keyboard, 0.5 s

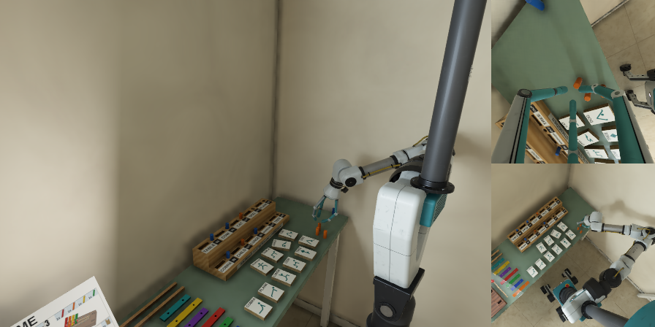R 361 775 1299, -25 95 16, -9 15 -99, 27, tips 0 -19 199, 17 10 199, -18 10 200. Base. Camera 847, 0 35 94, 100 0 0

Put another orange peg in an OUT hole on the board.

> f4
